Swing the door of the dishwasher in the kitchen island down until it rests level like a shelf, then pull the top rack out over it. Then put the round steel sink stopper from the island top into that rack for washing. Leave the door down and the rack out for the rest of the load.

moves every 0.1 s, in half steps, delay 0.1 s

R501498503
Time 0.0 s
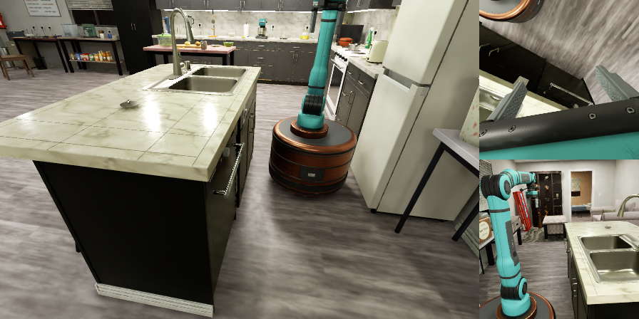C531 R583512512500600500555500417110

R499502502
R494508499501498503500
R487522494504496506500
R477538487506492510491
R466560479509488513500
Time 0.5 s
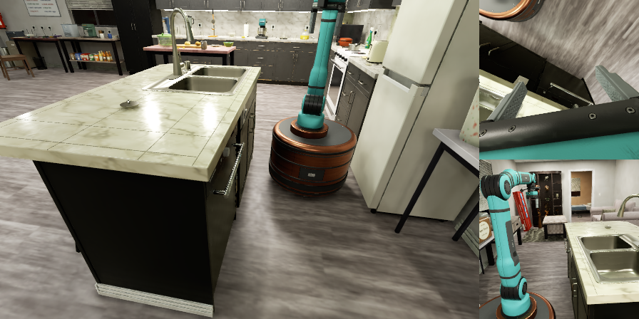C531 R582514511499600500556501417110

R454580471511484519493
R444598464514480522500
R435610460517478526494
R430618456517476528500
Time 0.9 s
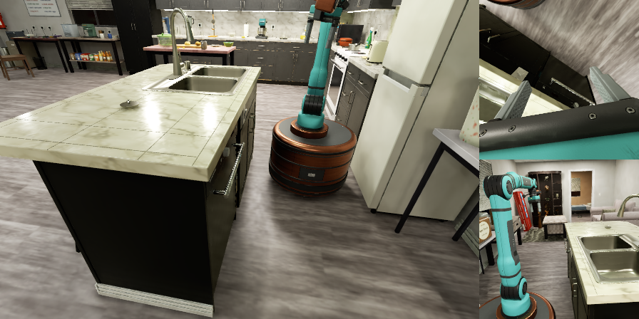C531 R576525507490599506562511422094

R429622455519476529493
R429622455519474529500
R427622454519474529492
R427622454517474528500
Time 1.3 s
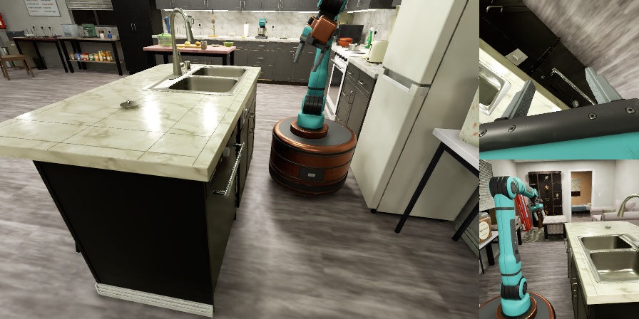C531 R564544499474596514568529433081

R428622452517474530492
R428622452517474530500
R428620450518474531494
R428620450519476529500
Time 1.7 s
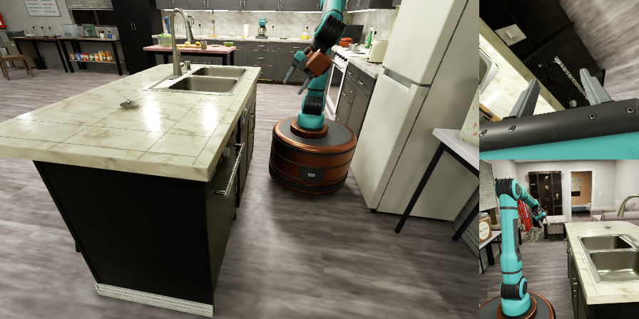C531 R553564491457588518571546446065

R428620450519476529493
R428620450517476528500
R428618450517474528493
R430618451517474528500
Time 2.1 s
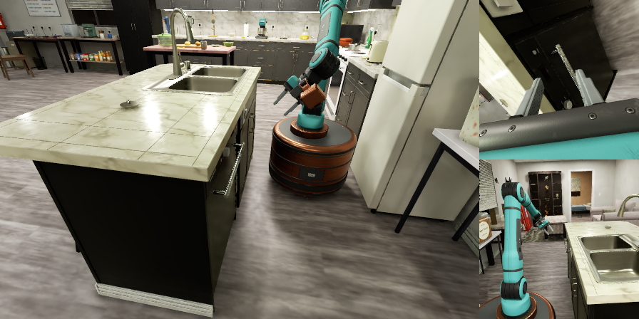C531 R541584483441578521568562462052

R430618451517474528494
R434612453516476527500
R438602455514478527500
R447588462513480524500
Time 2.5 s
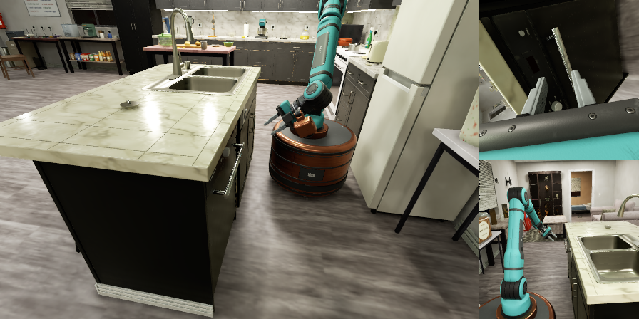C531 R531600476429568519563574476040

R456576466511482519500
R469554476509488513500
R480530486505492509497
R491510496
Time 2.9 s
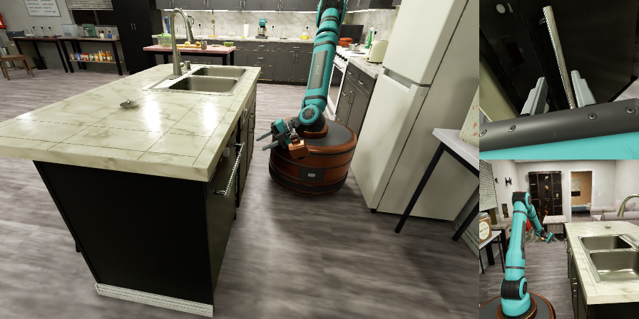C531 R522616469419556516555583489040

hold
hold
hold
hold
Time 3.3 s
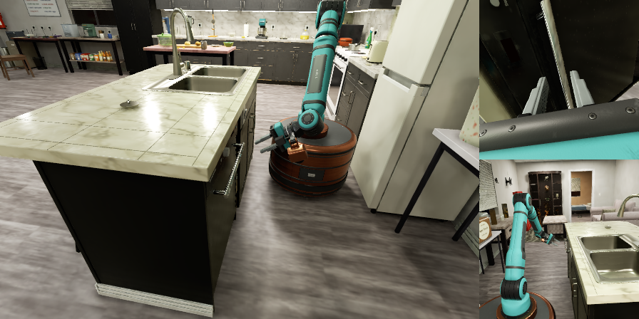C531 R521618468417554515553584490037

hold
hold
hold
R501494503
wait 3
R498496504
R494500504
R484506506
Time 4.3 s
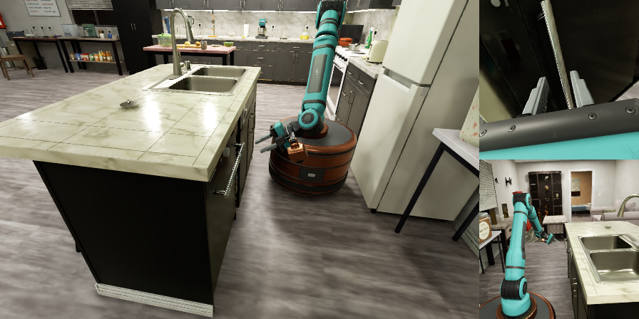C531 R521618468417554515553584490037

R465520508
R448532511
R432544512
R424550515
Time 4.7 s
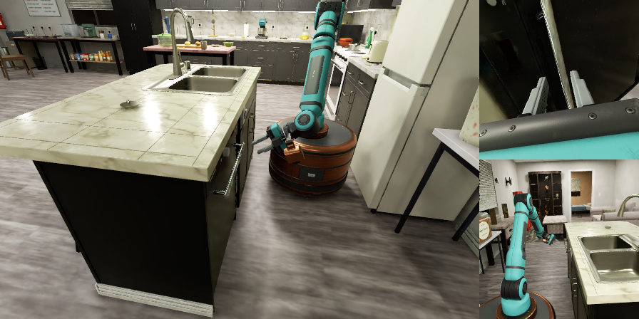C531 R517620469417554515554584490037

R424550515
R429546515
R438538513
R450530512
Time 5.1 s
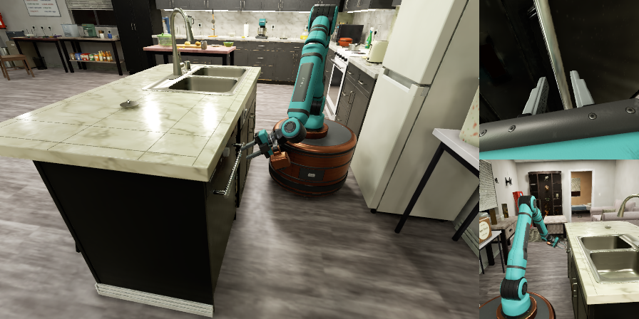C531 R506628471417554515554584490037

R463522509
R474516508
R485506504
hold
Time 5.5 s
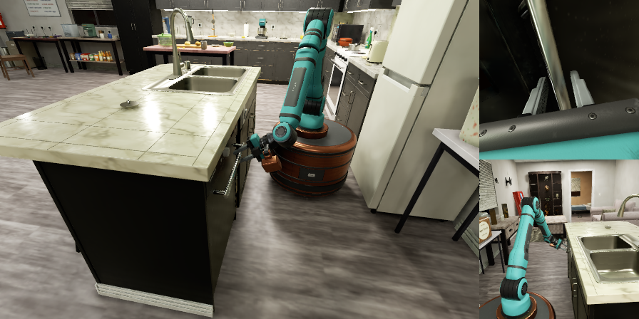C531 R498633472417554515554584490037

hold
R499498502500500500464
hold
hold
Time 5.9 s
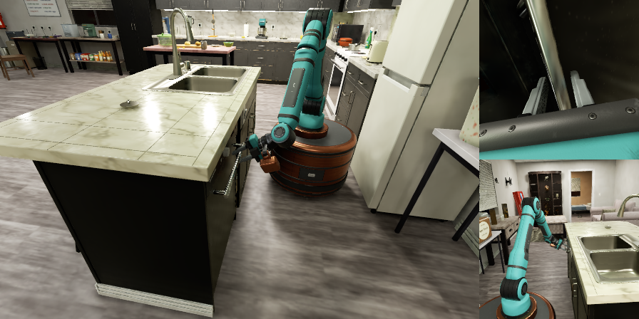C531 R497634472417554515553584490036

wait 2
R504498502
R509498500
R521500499499500502500
R536502495500500504500
R562508492501500507500
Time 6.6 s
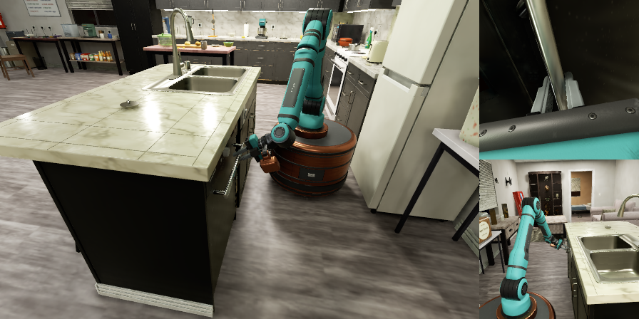C531 R497634472417554515553584491020

R584514487502500510500
R606520482501500512500
R616526480502500514500
R619532479502500514500
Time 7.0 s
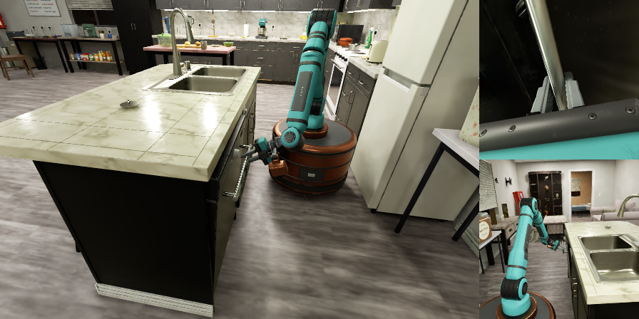C531 R507635471414549515548587492020

R619538479502500514500
R616542480501500512500
R616546480501500512500
R614552479501498512500
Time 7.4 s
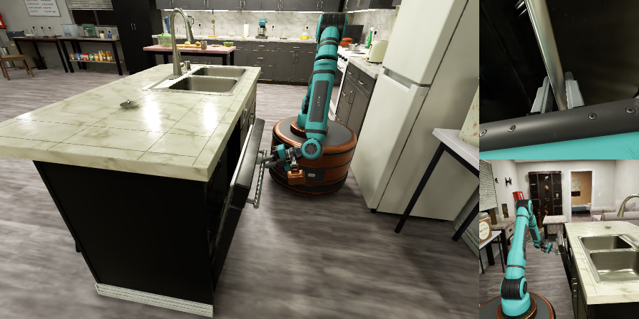C531 R525640467410541517540591493020

R611556480502498514500
R609560481502498514500
R606564482502500514500
R602566482502500514500
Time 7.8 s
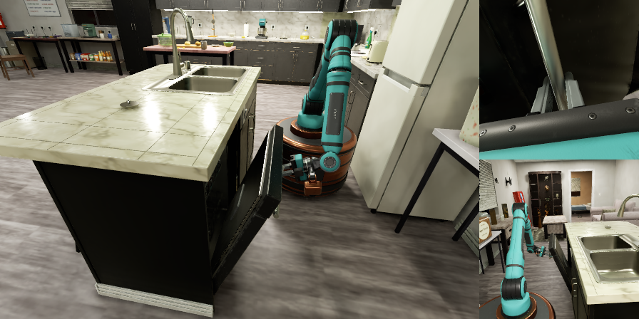C531 R543649464407533517533594494020

R595568483502500514500
R583562484501500512500
R566552487500500509500
R544534492
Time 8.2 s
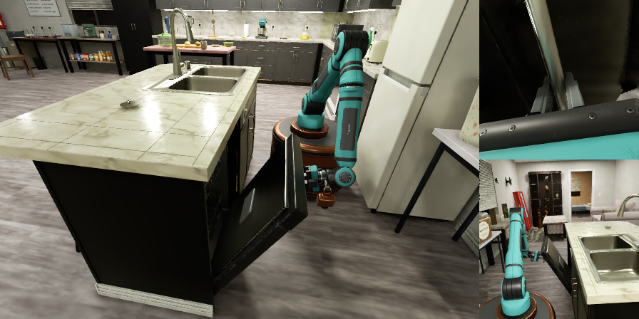C531 R558659462405525517524597496020

R522518495
hold
hold
hold
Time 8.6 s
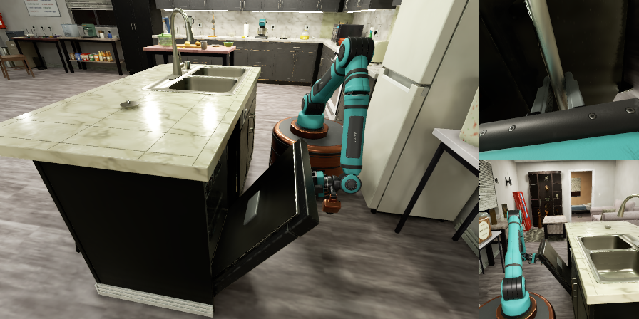C531 R564663461404522518522597496020

R500498500498498499513
hold
hold
R499496502500500500500
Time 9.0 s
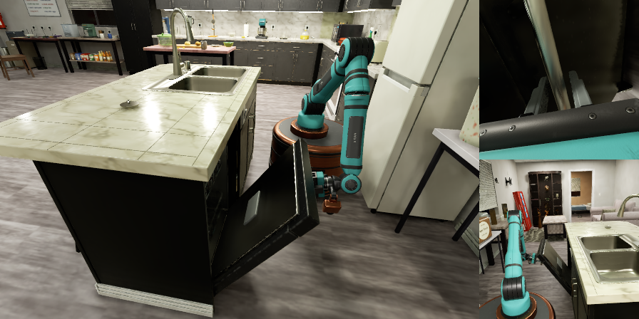C531 R564664461404523517522597496033

R502496501
R509496500
R520492496
R537484491499500497500
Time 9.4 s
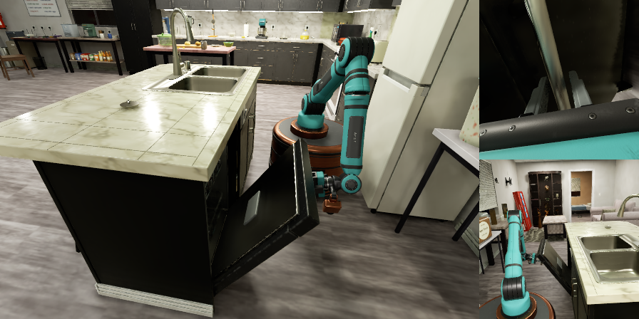C531 R564663461404523517522597496033

R553474486499500493492
R563460479496500485500
R567448472496500476489
R558436466494500466500
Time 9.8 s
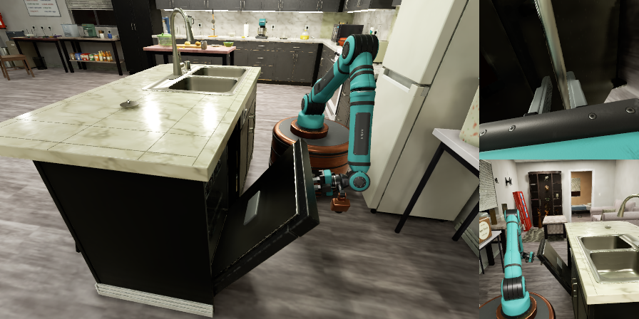C531 R572660458405527517527596495016

R551426458491500458493
R543418456491500454500
R536414457490500451495
R524410458490500451500
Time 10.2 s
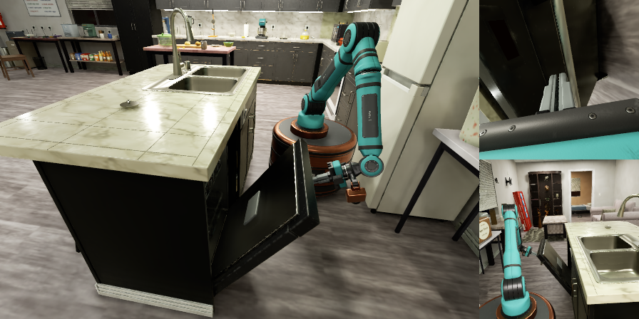C531 R580649452413548516547588492000

R515406460490500451500
R500402462490500451500
R488400465490500451500
R468404469490500451500
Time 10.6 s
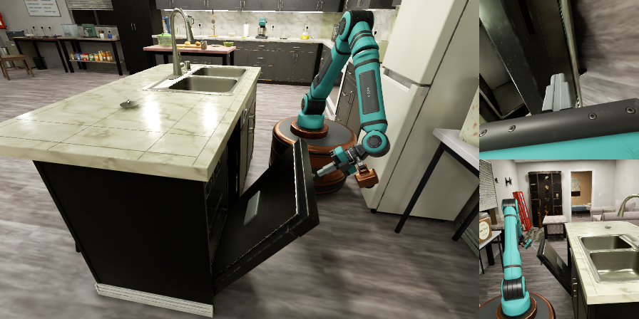C531 R583634445429570513569572488000

R451410472490500451500
R427422476490500451500
R409432481490500451500
R398448482490500451500
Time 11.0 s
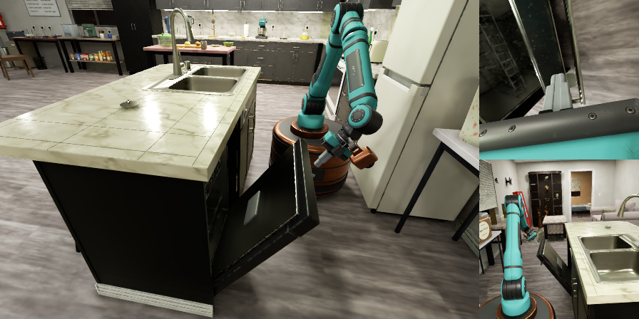C531 R575621441451586509585550485000

R392466484491500454500
R400498483491500454500
R409530481491500454500
R425560480490500455500
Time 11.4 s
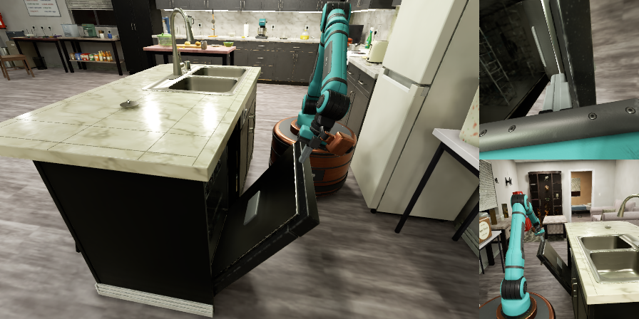C531 R558617438475597505595526483000

R441576480491500458500
R461572484493500468500
R479558488495500478500
R492532494497500488500
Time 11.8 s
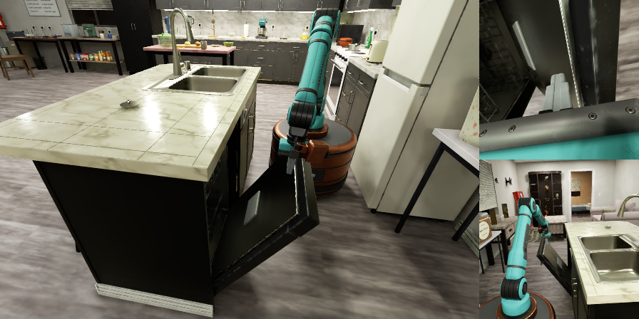C531 R549628434497600501598504483000

hold
hold
hold
hold
R504500500
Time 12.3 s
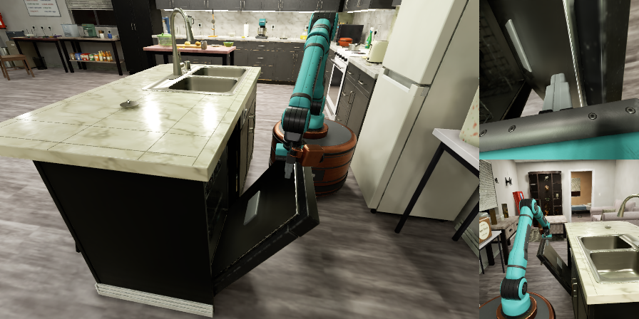C531 R548632434500600500599500483000

R509504500
R524512496
R540522495
R564538491
R587556486
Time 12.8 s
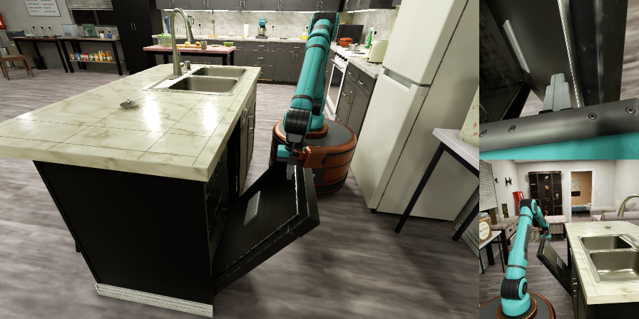C531 R551633433500600500598500483000

R603572483
R615584482
R618594481
R616600480
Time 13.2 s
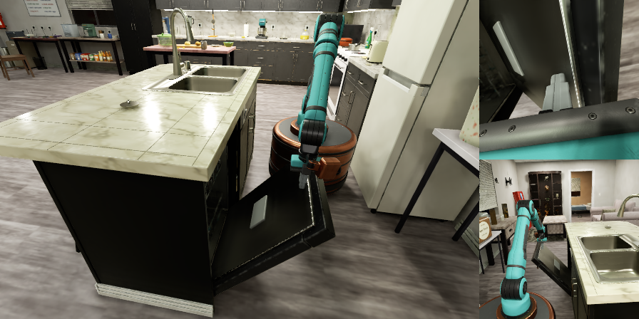C531 R565644431500600500599500483000

R611604482
R606608482
R603612485
R598616485
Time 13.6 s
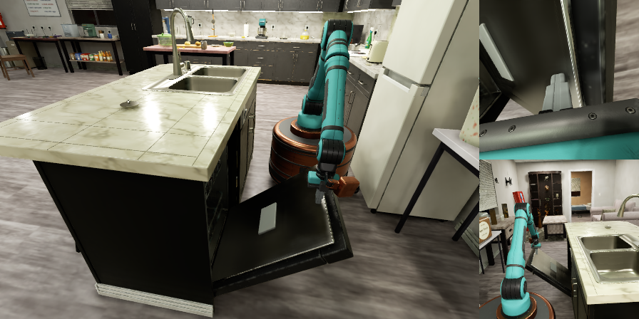C531 R583660427500600500598500483000

R593620487
R588624487
R581628488
R577632488
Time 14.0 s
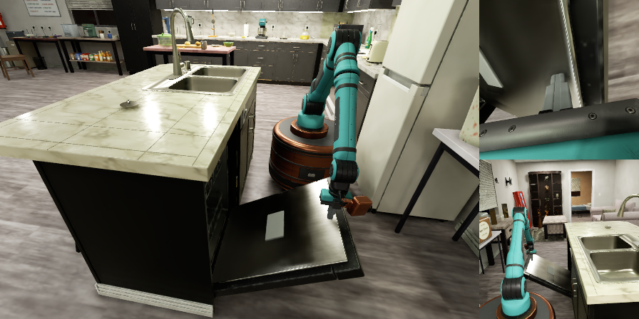C531 R598679425500600500598500483000

R570636489
R565638489
R558642490
R553642492
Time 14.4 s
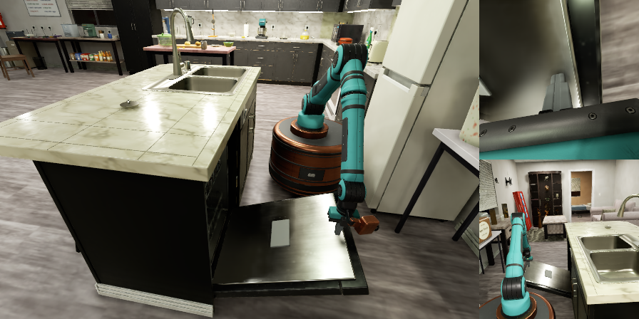C531 R610701423500600500598500483000

R546640493
R537634496
R530622497
R525610499
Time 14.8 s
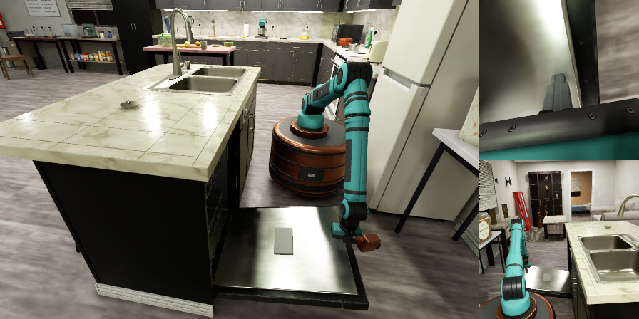C531 R617723421500600500598500483000

R519592498
R513576500
R509556500
R506538501
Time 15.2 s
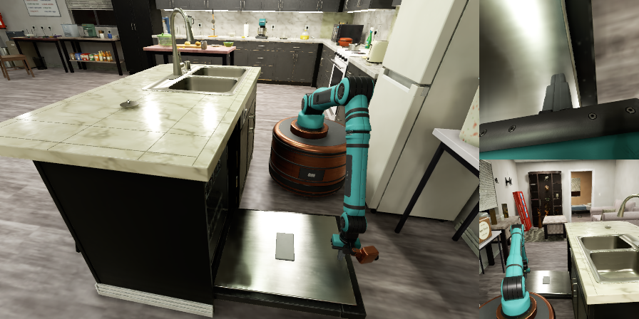C531 R620739421500600500598500483000

R504522500
hold
hold
hold
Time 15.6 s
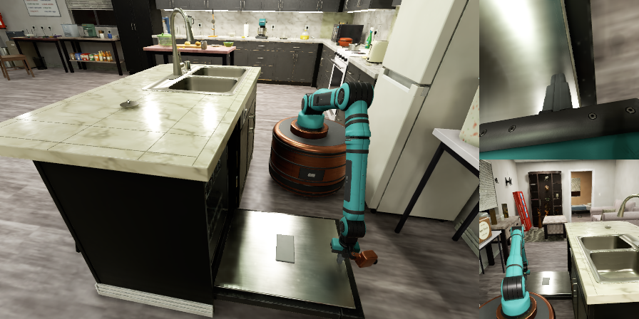C531 R621744421500600500598500483000

R502500501
hold
R502496501
R502486501
R497470501500500500500
R488446503501500503500
R472424507501500507510
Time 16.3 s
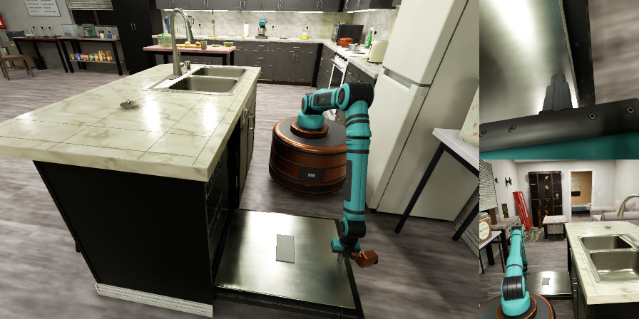C531 R622744421500600500599500483000

R454410513501500512508
R431402520502500514500
R408404525504500520504
R390408530505500522507
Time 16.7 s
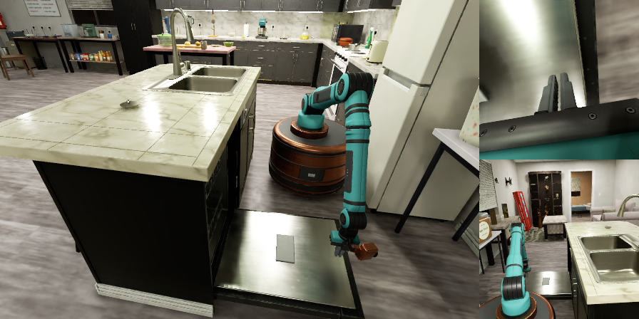C531 R615732422495600500598505483006

R381412532504500524500
R375416533504500524503
R374416535504500524500
R374416535506500525503
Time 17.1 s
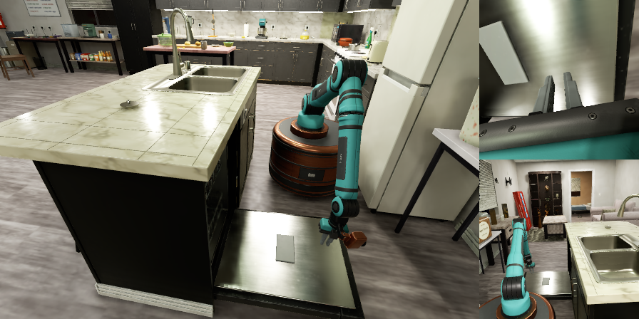C531 R597718427484599503597517483016

R374416535505500527500
R374414535505500527504
R374414535505500527500
R374414535506500525503
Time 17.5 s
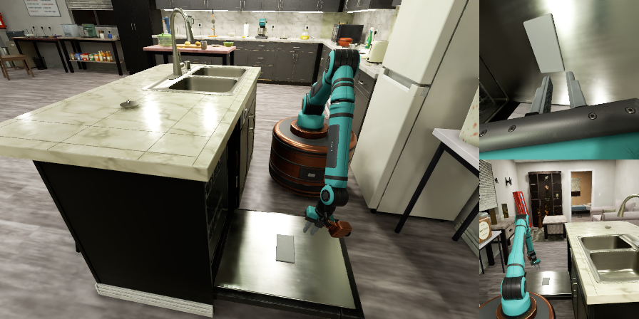C531 R578705432471595505594530483023

R374414533506500525500
R375416533506500525503
R374414535505500527500
R374414535503500526503
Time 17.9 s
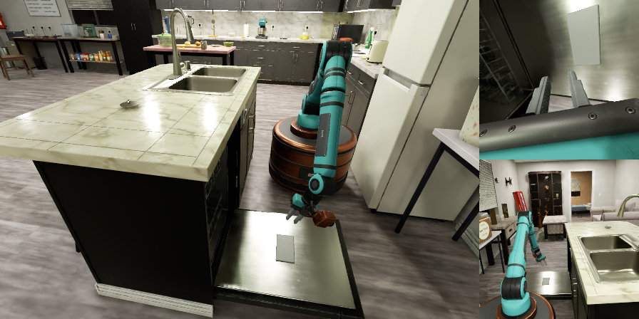C531 R560694437460591507590541484029

R374414535503500526500
R375412533503500526503
R375414533505500527500
R375412533505500527504
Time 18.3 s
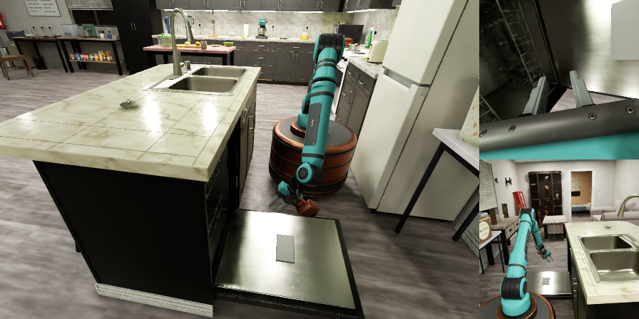C531 R538679443447584509583554485035

R377414534506500525500
R376414536504500524503
R377412534504500524500
R379414535503500526503
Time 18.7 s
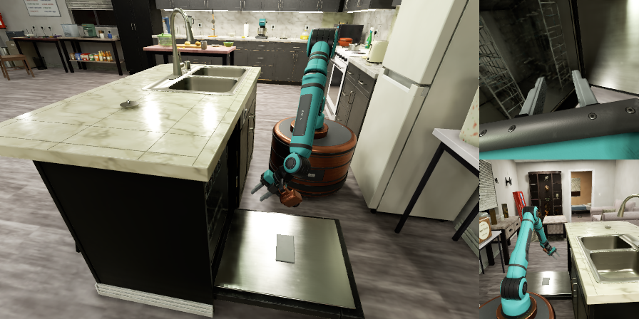C531 R518666448436576511575565487042

R385420531504500524500
R397428530505500522500
R413436525504500520500
R437452521502500514500
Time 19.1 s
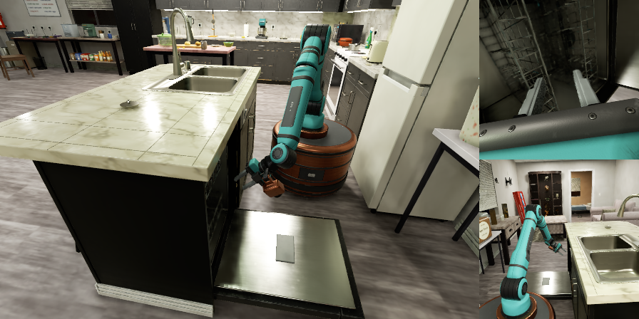C531 R500654453427567513566574489045

R464470511
hold
hold
hold
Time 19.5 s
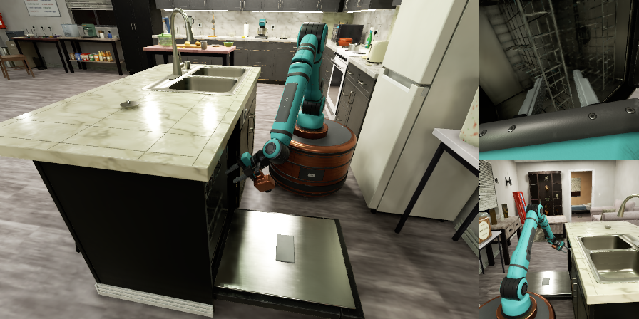C531 R492648455423562514561578489045

hold
R492498503
R482500505
R463504509
R446508512499500502500
